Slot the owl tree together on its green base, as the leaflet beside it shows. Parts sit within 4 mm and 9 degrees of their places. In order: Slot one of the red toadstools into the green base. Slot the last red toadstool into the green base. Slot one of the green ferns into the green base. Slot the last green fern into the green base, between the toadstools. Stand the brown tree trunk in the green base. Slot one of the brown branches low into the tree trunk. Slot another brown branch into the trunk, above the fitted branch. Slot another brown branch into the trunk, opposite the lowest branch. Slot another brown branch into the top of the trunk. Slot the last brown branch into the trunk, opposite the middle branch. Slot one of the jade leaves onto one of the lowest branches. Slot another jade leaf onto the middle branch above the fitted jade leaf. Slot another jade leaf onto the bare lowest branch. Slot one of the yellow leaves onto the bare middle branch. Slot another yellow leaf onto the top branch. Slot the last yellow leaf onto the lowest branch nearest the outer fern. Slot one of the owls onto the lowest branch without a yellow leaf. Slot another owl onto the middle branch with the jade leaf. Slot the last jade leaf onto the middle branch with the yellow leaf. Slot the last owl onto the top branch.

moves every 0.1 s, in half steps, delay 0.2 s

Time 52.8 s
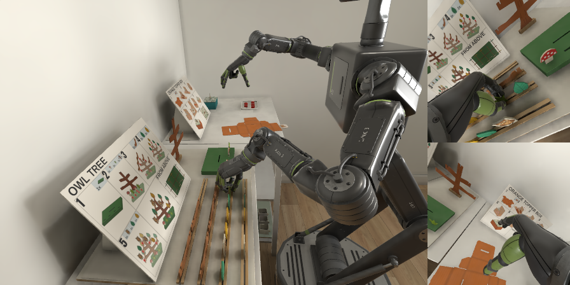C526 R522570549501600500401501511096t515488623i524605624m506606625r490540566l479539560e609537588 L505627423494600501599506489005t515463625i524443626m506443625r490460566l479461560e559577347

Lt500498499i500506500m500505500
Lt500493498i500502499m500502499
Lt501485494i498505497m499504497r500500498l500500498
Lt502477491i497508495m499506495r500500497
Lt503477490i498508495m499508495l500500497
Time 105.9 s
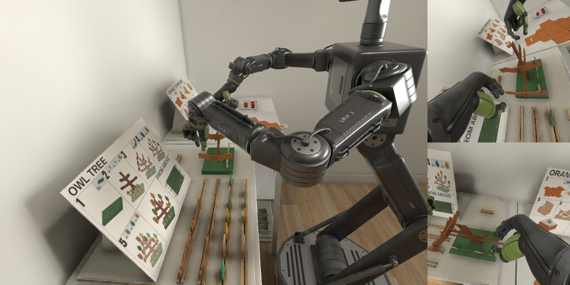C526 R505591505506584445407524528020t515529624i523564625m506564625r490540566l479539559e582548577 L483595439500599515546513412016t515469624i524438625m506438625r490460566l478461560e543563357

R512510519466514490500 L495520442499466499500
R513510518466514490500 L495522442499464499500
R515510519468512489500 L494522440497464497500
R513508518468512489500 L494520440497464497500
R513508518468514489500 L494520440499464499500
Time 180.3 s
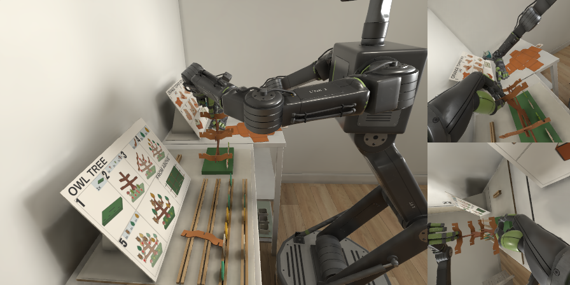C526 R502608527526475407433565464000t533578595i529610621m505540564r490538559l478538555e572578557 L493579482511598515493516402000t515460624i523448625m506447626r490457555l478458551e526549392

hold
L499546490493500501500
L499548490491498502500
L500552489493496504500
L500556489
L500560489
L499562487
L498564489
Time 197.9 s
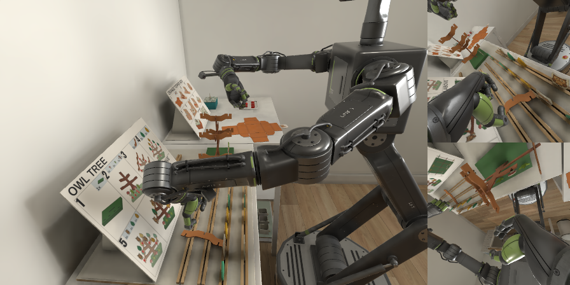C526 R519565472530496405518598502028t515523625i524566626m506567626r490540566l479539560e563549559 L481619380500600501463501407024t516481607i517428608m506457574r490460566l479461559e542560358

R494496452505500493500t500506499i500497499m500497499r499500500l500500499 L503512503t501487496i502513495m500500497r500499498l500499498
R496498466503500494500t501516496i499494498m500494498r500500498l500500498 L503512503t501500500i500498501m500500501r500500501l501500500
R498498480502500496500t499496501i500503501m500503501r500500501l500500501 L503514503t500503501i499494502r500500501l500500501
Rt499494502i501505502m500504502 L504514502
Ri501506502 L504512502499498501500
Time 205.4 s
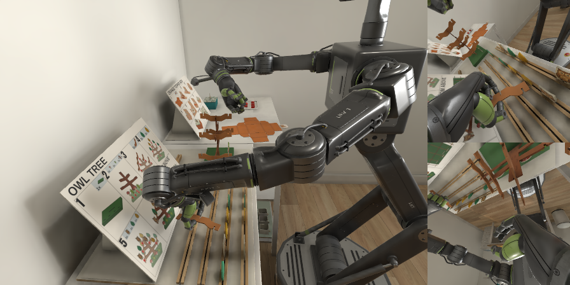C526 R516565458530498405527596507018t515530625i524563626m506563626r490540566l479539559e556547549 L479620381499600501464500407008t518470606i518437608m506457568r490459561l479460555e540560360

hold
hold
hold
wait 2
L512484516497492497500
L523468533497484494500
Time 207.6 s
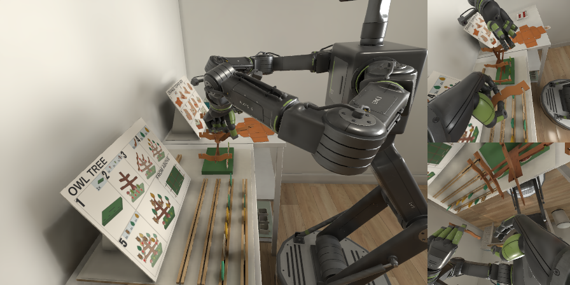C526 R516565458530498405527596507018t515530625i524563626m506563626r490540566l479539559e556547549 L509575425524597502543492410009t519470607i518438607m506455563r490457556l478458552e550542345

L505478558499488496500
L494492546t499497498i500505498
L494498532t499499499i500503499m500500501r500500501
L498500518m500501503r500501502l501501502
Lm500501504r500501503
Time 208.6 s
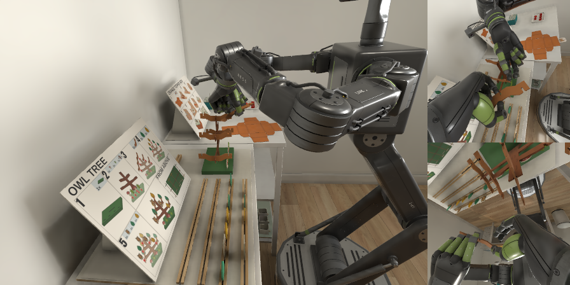C526 R516565458530498405527596507018t515530625i524563626m506563626r490540566l479539559e556547549 L512568441528596505554488417009t518470607i518438608m506456567r490458559l479459554e543539353

hold
L500498500
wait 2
L504498502
hold
R505498493499498501500
R507500475498494504500
R507500466501492504500e484490471
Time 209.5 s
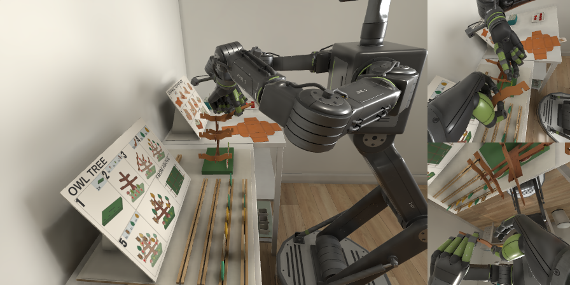C526 R517565457531498405527596506018t515530625i524563626m506563626r490540566l479539559e556547548 L511568441528596505554488417009t518470607i518438608m506456567r490458559l479459554e543540353

R510500469
R509498478
R509498483499500501500
R509496486
R509498486
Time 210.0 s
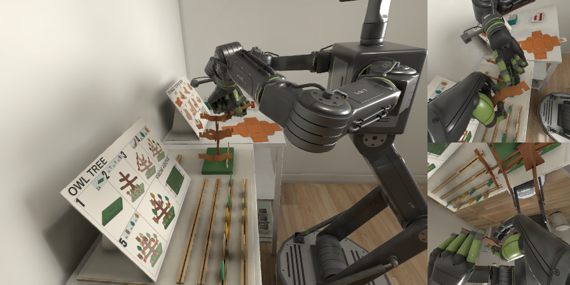C526 R518565450534499406525597508018t515530625i524563626m506563626r490540566l479539559e553546544 L511568440528596505554488417009t518470607i518438608m506456567r490458559l479459554e543540353

R509498489
R506498495
hold
hold
hold
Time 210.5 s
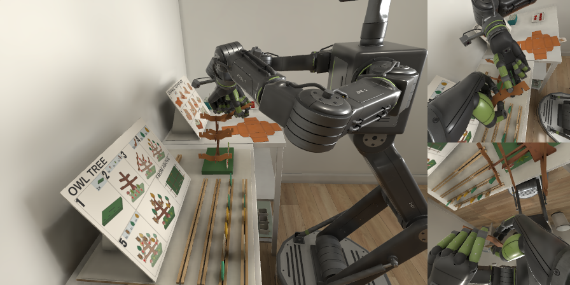C526 R519565447534499406524597507018t515530625i524563626m506563626r490540566l479539559e553546543 L511568441528596505554488417009t518470607i518438608m506456567r490458559l479459554e543540353

hold
Rt500507500i500494500m500494500
hold
Ri500494500m500494500
Rt500506500i500493500m500494500
Rt500505500i500494500m500494500
Rt500505500i500494500m500494500
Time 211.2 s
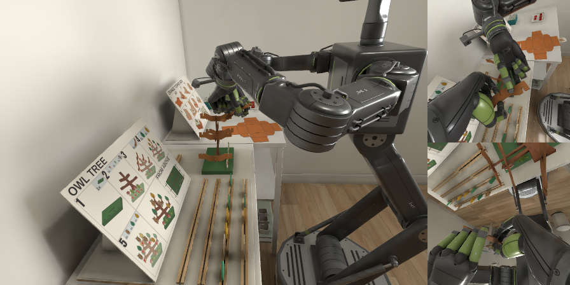C526 R519565447534499406524597507004t515537625i524557626m506557626r490540566l479539559e553546543 L511568441528596505554488417009t518470607i518438608m506456567r490458559l479459554e543540353

Rt501504498i499497498m500498498
Rt501511496i498495498m500496497r500500498l500500499
Rt502517492i498493496m500494495r500500497l501500497
Rt502518493i498492496m499493496
Ri498490496m499492496r500500497
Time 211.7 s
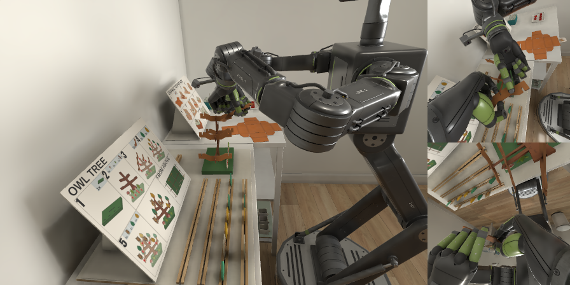C526 R519565447534499406524597507000t515540624i524553626m507554625r490540564l479539558e553546543 L511568441528596505554488417009t518470607i518438608m506456567r490458559l479459554e543540353

Rr500500497l501501498 Lt499500500i500502499
Rl501500498 Lt499500500i500501500
Rr500500497l500500498 Lt500502500i500498500
Rl500500498 Lt500504500i500496500
Lt499509499i499490499m500500502r500501502l500501501
Ri497491497r500501497l500501498 Lt499508500i499491499m500500504r500500502l500502503
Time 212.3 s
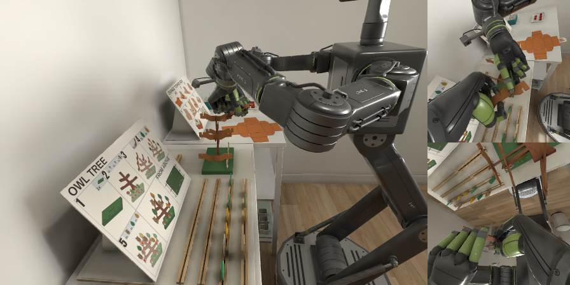C526 R519565447534499406524597507000t515540624i524553626m506553625r490540560l479539554e553546543 L511568441528596505554488417011t518472607i518436608m506456567r490458559l479459554e543539353

L499486501t499504500i499494500m500500505r500500503
L493466501m500500505r500500503l501501503
L491444502500502503500
Ri498491496r499501499l500501499 L494432505502508509500r500500502l500500502
L505436509505514514500m500500501r500500502
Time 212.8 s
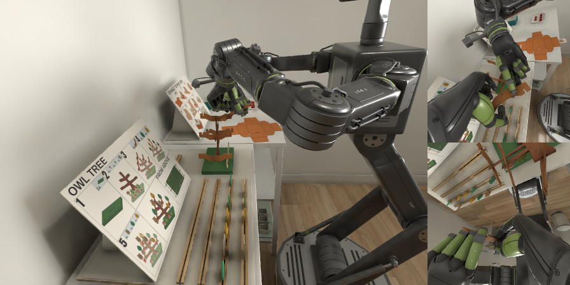C526 R519565447534499406524597507000t515540624i523553626m506553625r490541557l479540552e553546543 L510564440528596505554488417023t517479607i517427608m506456573r490459563l479461557e542537355

L516454512509520519500e501484501
R506498503496502501500 L523466514509524522500r500501501l500500501
R507496505489504502500 L525470515510524523500r500501501
R511496509480508505500 L525470515510524523500
R514496512474512507500 L525472515509524522500
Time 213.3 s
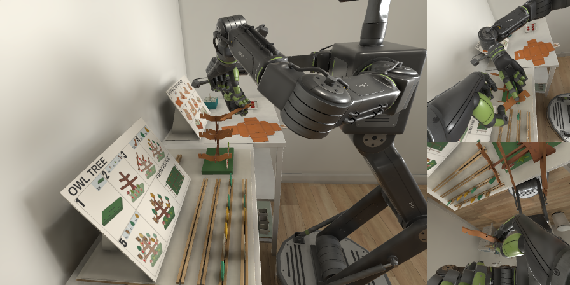C526 R519565447533497406524597505000t515540624i524553626m506553625r490542556l478541551e554548545 L512551443513599508541502409022t517479607i517427608m506456574r490459565l478461559e542534354

R514496515470514509500 L525472515509526522500
R515496513467514509500 L526472517510526523500
R515496513467512509500 L526472514510524523500
R515496511467512509500 L525472512510524523500
R515496511467514509500 L525472512509524522500
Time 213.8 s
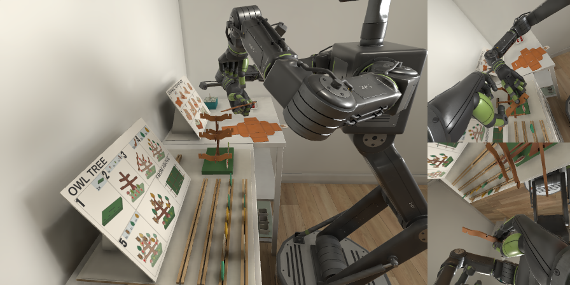C526 R522563450523474406516596477000t515540624i524553626m506553625r490542556l478541551e562560555 L517543447494599516516517403022t517479607i517427608m506456574r490460566l478461560e543534353

R515496511467514509500 L525472515510526520500
R515496511467514509500 L525474515512526522500
R515496511467512509500 L523474514510524523500
R514496509467512509500 L522476509508522520500
R514496509466514507500 L519480509506518516500
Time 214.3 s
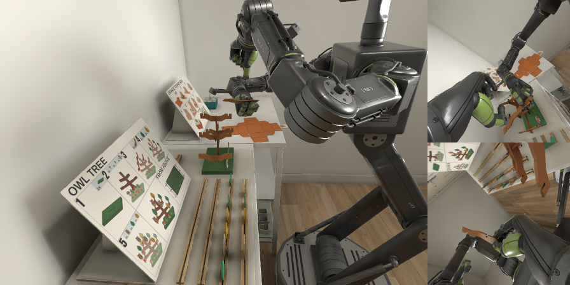C526 R525562453515448416504585448000t515540624i524553626m506553625r490542556l478541551e573576559 L523536451479593529489527404022t517479607i517427608m506456574r490460566l478461560e543536353

R514496509466514507500e540558490 L517484509507514513500e500498500
R514496509467514509500e539556483 L512486508505512509500
R514494509467514509500 L508490503503508506500
R514496509467514509500
R512496508467514509500
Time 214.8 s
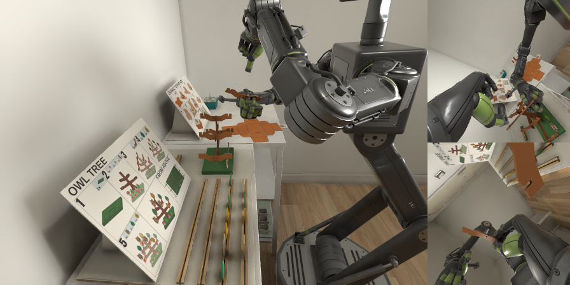C526 R528560456510426434490566425000t515540624i524553626m506553625r490542556l478541551e584592556 L526532453472588537472530409022t517479607i517427608m506456574r490460566l478461560e543536353

R514494506469514507500
R512496508471512507500
R510496507474510507500
R508496506479508506500
R507496505484506504500
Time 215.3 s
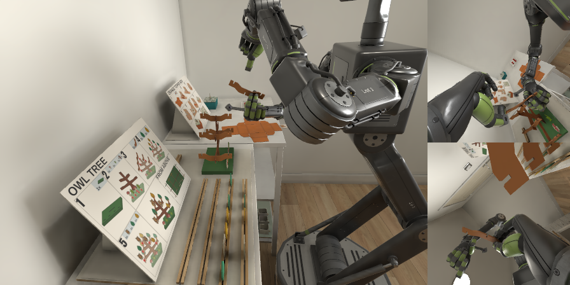C526 R531558458509411456476541412000t515540624i524553626m506553625r490542556l478541551e594607545 L526532453471588538471530409022t517479607i517427608m506456574r490460566l478461560e543536353

R506498503490504501500
R504498502496502501500
hold
hold
Lt500500501i500499502m500500501
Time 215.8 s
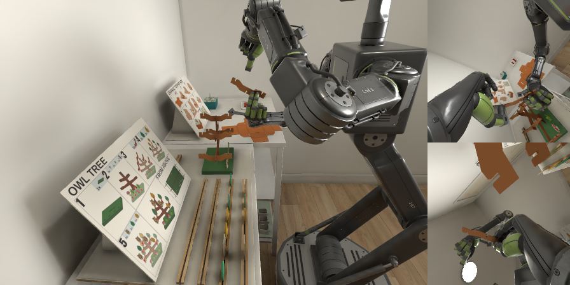C526 R532558459510407465471531409000t515540624i524553626m506553625r490542556l478541551e597610540 L526532453471588538471530409022t517479607i517427608m506456574r490460566l478461560e543536353

Lt501505508i500493510m499499512
Lt501516516i501480517m498486535
Lt499527516i505472514m499463547
Lt498527508i507477506m501443538
Lt498519501m502455518
Lt499509498i503496499m502473502
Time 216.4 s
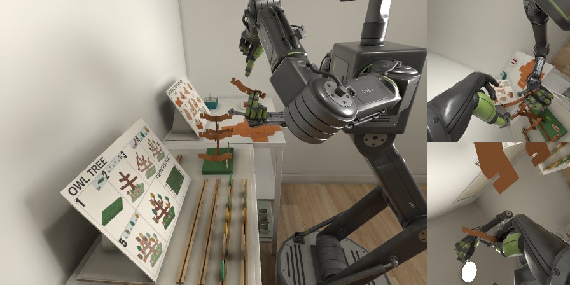C526 R532558459510407465471531409000t515540624i524553626m506553625r490542556l478541551e597610540 L526532453471588538471530409078t517504625i520398625m505424622r490460566l478461560e543536353

Lt499503499m501487499
hold
hold
L501502504t500489501i500512501m500513500
L501504504t500483501m500513500
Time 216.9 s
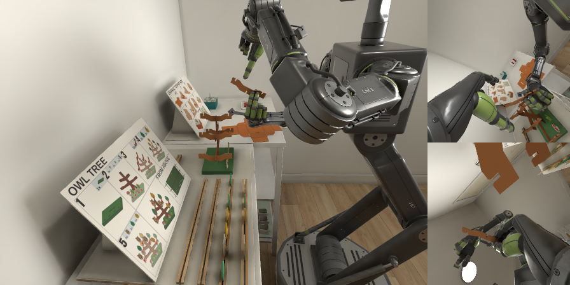C526 R532558459510407465471531409000t515540624i524553626m506553625r490542556l478541551e597610540 L526532453471588538471530409096t515512623i523394624m507394625r490460566l478461560e543536353

L503506506500500503500t500484501i500513500m500512500
L503506506t500487500i501510500m500512500
L501506504499502501500t500486500i501512500m500512500
L500506506t500486500i500512500m500512500
L500506506t500488500i500511500m500512500
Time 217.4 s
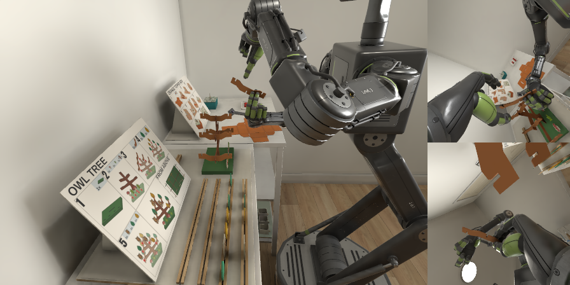C526 R532558459510407465471531409000t515540624i524553626m506553625r490542556l478541551e597610540 L526534454471588538470529409062t515491624i524414626m507414625r490460566l478461560e543536353

L501506504t500490500i500512500m500512500
L503506506t500491500i500512500m500512500
L503504506499500501500t500491500i500512500m500512500
L501504504499502501500t500492500i500506500m500505500
L501506504t500497500i500506500m500505500
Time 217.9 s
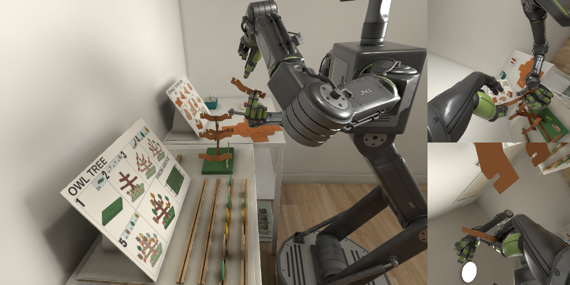C526 R532558459510407465471531409000t515540624i524553626m506553625r490542556l478541551e597610540 L525536455471588537470528409028t515474624i524432626m507432625r490460566l478461560e542537354

L500506506t500497500m500503500
L501506507500500503500t501492497i499506498m499506498r500500499l501499499
L503506506t500498500i500501500m500502500r500500501l501499500
L503506506t501490497i499505498m500505498r500500499l500499499
L501504504499502501500t501483494i499509497m500508497r500500497l500500497
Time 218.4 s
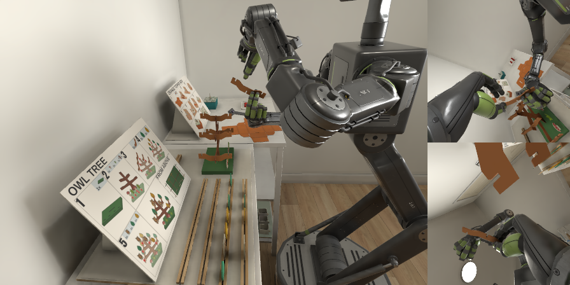C526 R532558459510407465471531409000t515540624i524553626m506553625r490542556l478541551e597610540 L525538456470588537469528409012t516466623i523440624m506439624r490460566l479461559e542538354

L501506504t499503501i500498501m500499501r499500500l500500501
L501506504i501495502r500500501l500500501
L503506506
L503506506l500500501
L501506504499502501500
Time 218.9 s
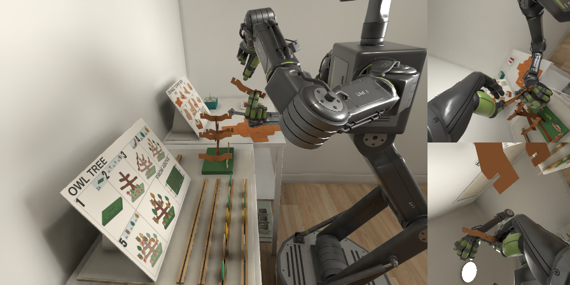C526 R532558459510407465471531409000t515540624i524553626m506553625r490542556l478541551e597610540 L525540457470588537468527409014t515467624i524438625m506439625r490460566l478461559e541539355

L501506504
L501504504
L501504504
L501504504
L503502503500500503500
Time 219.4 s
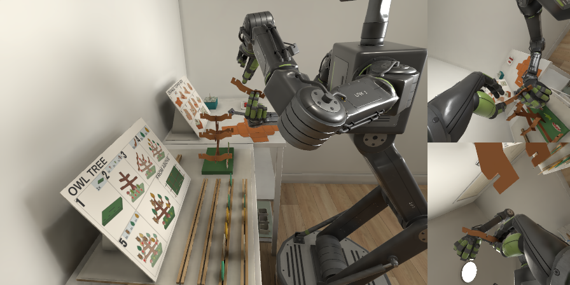C526 R532558459510407465471531409000t515540624i524553626m506553625r490542556l478541551e597610540 L524542458469588537467526409016t515469624i524438625m506438625r490460566l478461560e541540356

hold
L501498501500500500500
hold
hold
Rm499493497r500501500
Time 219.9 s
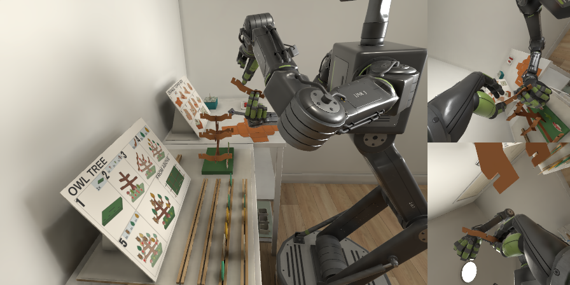C526 R532558459510407465471531409000t515540624i524553626m506553625r490542556l478541551e597610540 L524542458469588537467526409016t515469624i524438625m506438625r490460566l478461560e541540356

hold
L500508503
L495518507501502499500
L494518508
L497514508
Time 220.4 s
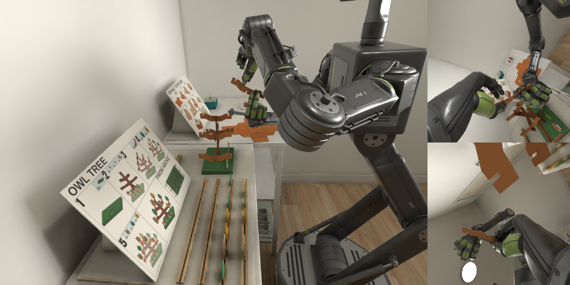C526 R532558459510407465471531409000t514540624i524553626m505554625r490543556l478541551e597610540 L523544459470588537467527410016t515469624i524438625m506438625r490460566l478461560e541542356

L498512507
L501510507
L501504504
hold
hold
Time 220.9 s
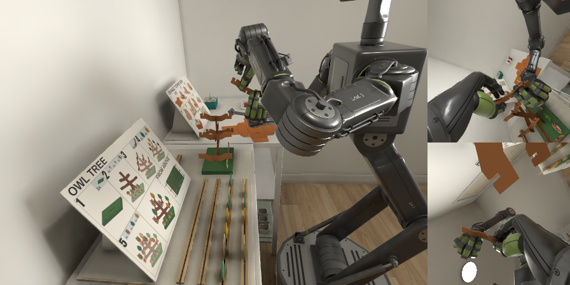C526 R532558459510407465471531409000t514540624i524553626m505554625r490543556l478541551e597610540 L522548460470588537466527410016t515469624i524438625m506438625r490460566l478461560e540543356

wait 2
Lt500495500i500505500m500505500
hold
Lt500495500i500506500m500506500
Lt500495500i500506500m500506500
Lt500495500i500506500m500506500
Lt500495500i500506500m500505500
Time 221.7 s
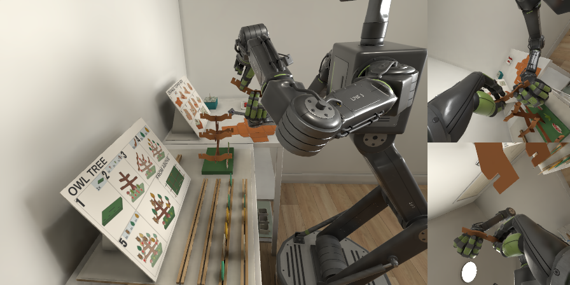C526 R532558459510407465471531409000t514540624i524553626m505554625r490543556l478541551e597610540 L522548460470588537466527410006t515464624i524443626m506444626r490460566l478461560e540543356

Lt500499499i499502499m500502499
Lt501491497i498505498m499504497r500500499l501500499
Lt502484493i497508496m499507495r500500497l501500497
Lt503478491i498508495m499508495
Lr500500497
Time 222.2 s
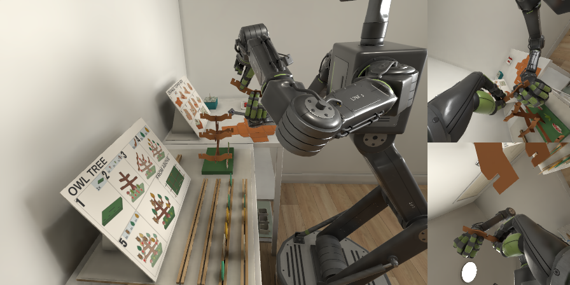C526 R532558459510407465471531409000t514540624i524553626m505554625r490543556l478541551e597610540 L522548460470588537466527410000t515462625i523448626m506448625r490460565l479461559e540543356

Rt501508497i499495498m500496498 Lt502478491i498510495m499509496r500500497l500500498
Rt500501500i500501500m500499500 Lt502480492l501500498
Rt500498500i500502500m500502500 Lr500500497l501500498
Rt500496500i500504500m500504500 Lr500500497l500499498
Rt500491500i501510500m500510500r500499502l500499501
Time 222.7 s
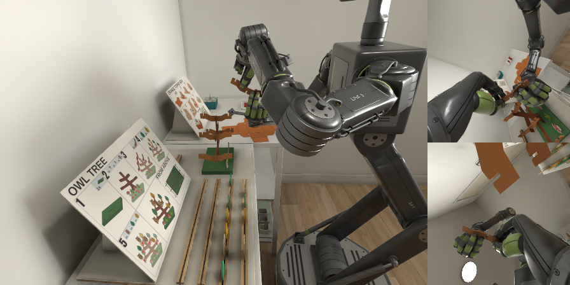C526 R532558459510407465471531409000t514539624i524554626m505554626r490543556l478541551e597610540 L522548460470588537466527410000t515460624i524447626m505448625r490460561l479461555e540543356

R503496500t501491500i500509500m500509500r500499504l500499504 Lr500499497l500500498
R503502503t501494500i500506500m501506500l500499503 Ll500499498
R501514507m501501500r500499507l501499506
R499526514500502500500r500499505
R498526518501502499500r500499505l501499504 Lr499499499l500499499
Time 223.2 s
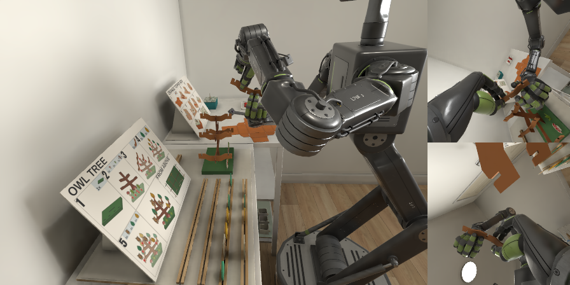C526 R532559459510407465471531409019t515530624i524564626m506564626r490541560l478540554e598610540 L522548460470588537466527410000t515460624i524448626m505448625r491459557l479459552e540543356

R497528530506506497500
R495532548510510493500l500500501
R496538566516516491500l500500501 Lr500498499
R495544580519520488500
R494546587522522488500e550470569
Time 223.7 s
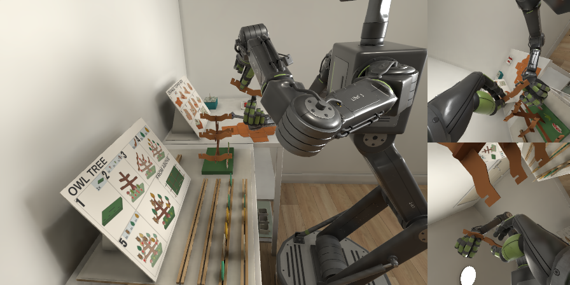C526 R530567468504409459467538413019t515530624i524563626m506563626r490540566l479539559e605609548 L522548460470588537466527410000t515460624i524448626m505448625r490458556l478458551e540543356

R491546590522522488500e547464566
R491548590522522488500
R492548589520524487500
R494546587522524485500
R494546587523522487500
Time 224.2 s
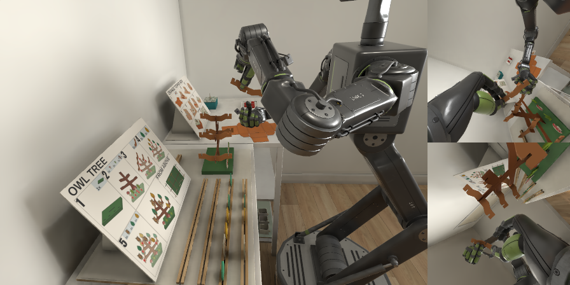C526 R527581491484420442457558431019t515530624i524563626m506563626r490540566l479539560e619600564 L522548461470588537466527410000t515460624i524448626m505448625r490457556l478458551e540543356

R491546587522522488500
R489546586520524487500
R491544585522524485500
R491544582520522487500
R486540559517518489500e506474519
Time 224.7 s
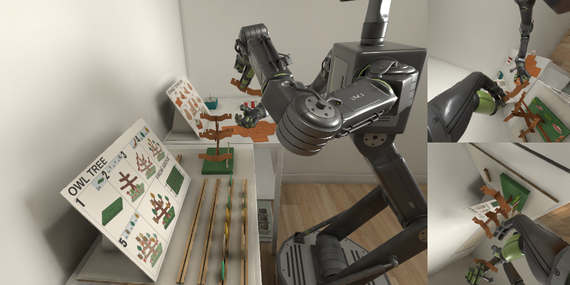C526 R523595514461437433453576455019t515530624i524563626m506563626r490540566l479539560e628590573 L522548461470588537466527410000t515460624i524448626m505448625r490457556l478458551e540543356

R476534522513512493500
R472526493507506496500
R477518481
R487508482
hold
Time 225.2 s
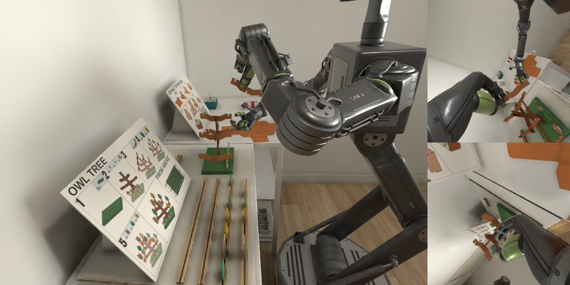C526 R517605523449448431455584471019t515530624i524563626m506563626r490540566l479539560e626589574 L522548461470588537466527410000t515460624i524448626m505448625r490457556l478458551e540543356

hold
Lt501480492i497511495
R501498499
hold
R500498497
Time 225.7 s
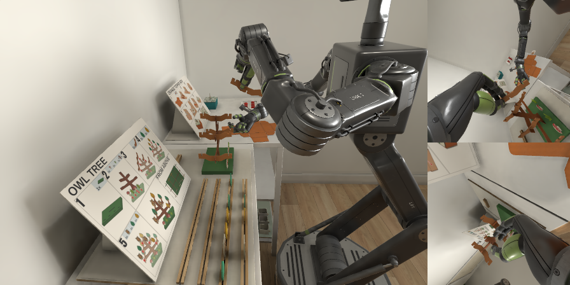C526 R516606522449448431455584470019t515530624i524563626m506563626r490540566l479539560e625590574 L522548461470588537466527410000t514460624i524448625m505448625r490457556l478458551e540543356

R499498496
hold
hold
hold
Rt503502500i500503500m500501500
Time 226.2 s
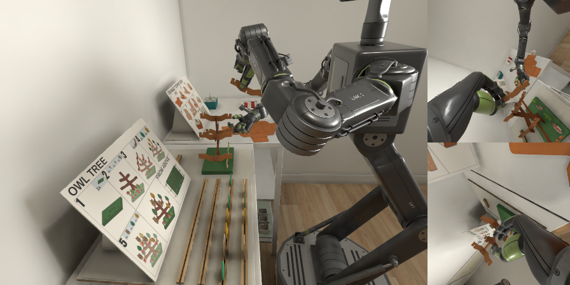C526 R516606521449448431455584470019t515530624i524563626m506563626r490540566l479539560e624590573 L522548461470588537466527410000t514461624i524448625m505448625r490457556l478458551e540543356

Rt525513498i502522501m500512503r500500502l500500501
Rt545530486i503553492m500538504r499506531l500500513
Rt547547470i502566480m499567493r494545554l493518538
Rt525556458i500553475m498574476r493590539l484559540
Rt498549460i499529481m498548478r494596506l482578516
Rt489530476i500511490r495562482l486566489
